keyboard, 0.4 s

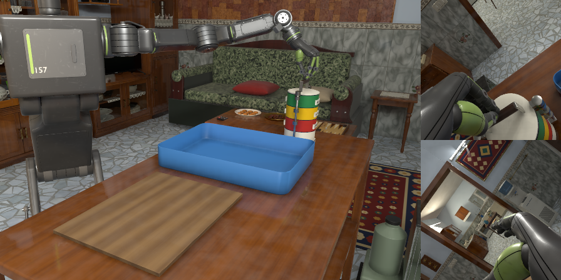R -467 73 714, 96 -14 24, 23 -7 -97, 96, tips 15 -12 123, 21 106 124, 4 106 125, -13 107 122, -28 104 102. L 353 194 1347, 1 100 -1, -86 2 50, 0, tips 13 -45 123, 19 -51 126, 3 -49 124, -13 -47 122, -28 -49 109. Base. Camera 459, 1 32 95, 100 -2 0

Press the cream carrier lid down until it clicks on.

R> a1 w1 L> a8 r17 w6 k7 e4 l10 thumb 0 1 1 index 0 -2 1 middle 0 -2 1 ring 0 -4 0 little 0 -4 0
